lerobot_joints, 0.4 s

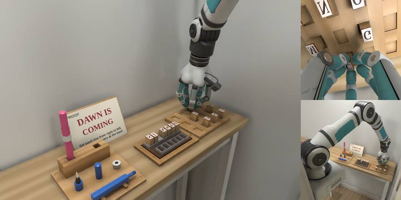R joints 10 59 83 2 32 -45, 688 -111 43, 12 -1 -99, 83 55 10, 18, tips 0 -17 147, 16 -5 147, 11 15 147, -9 14 148, -16 -5 148. Torso joints 767. Base. Camera 118 361 420, 78 -43 -45, -47 -88 1
{"j1.pos": 10.4, "j2.pos": 58.6, "j3.pos": 82.6, "j4.pos": 1.7, "j5.pos": 31.8, "j6.pos": -45.0, "grip.pos": 12, "thumb_x.pos": 0.0, "thumb_y.pos": -16.9, "thumb_z.pos": 147.1, "index_x.pos": 16.4, "index_y.pos": -5.4, "index_z.pos": 147.1, "middle_x.pos": 10.6, "middle_y.pos": 14.5, "middle_z.pos": 147.3, "ring_x.pos": -9.1, "ring_y.pos": 13.6, "ring_z.pos": 147.8, "little_x.pos": -16.5, "little_y.pos": -5.5, "little_z.pos": 147.5, "t1.pos": 766.9, "forward.pos": 0.0, "left.pos": 0.0, "turn_left.pos": 0.0}

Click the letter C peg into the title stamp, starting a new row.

{"j1.pos": 10.4, "j2.pos": 59.0, "j3.pos": 82.6, "j4.pos": 1.8, "j5.pos": 31.5, "j6.pos": -45.2, "grip.pos": 2, "thumb_x.pos": 0.0, "thumb_y.pos": 5.7, "thumb_z.pos": 132.0, "index_x.pos": -13.6, "index_y.pos": 4.6, "index_z.pos": 124.1, "middle_x.pos": -8.0, "middle_y.pos": -10.8, "middle_z.pos": 124.2, "ring_x.pos": 9.5, "ring_y.pos": -14.7, "ring_z.pos": 121.9, "little_x.pos": 14.6, "little_y.pos": 4.1, "little_z.pos": 123.4, "t1.pos": 766.9, "forward.pos": 0.1, "left.pos": 0.0, "turn_left.pos": 0.0}
